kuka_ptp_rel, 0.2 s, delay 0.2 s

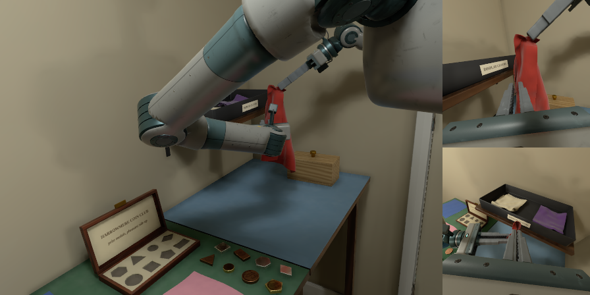R joints 55 51 -56 123 57 -54 20, 640 -122 447, 55 59 -58, 73 -68 0, 2. L joints 58 26 -105 105 -47 -57 110, 655 -58 319, 84 -55 -4, -55 -84 0, 13. Torso joints 935. Base. Camera -258 605 589, 85 -44 -30, -48 -87 -8

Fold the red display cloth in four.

R: GRIP(0.0)
L: PTP_REL {A1 -0.03, A2 0.04, A3 -0.02, A4 0.15, A5 0.08, A6 -0.07, A7 -0.14}
L: GRIP(0.4)
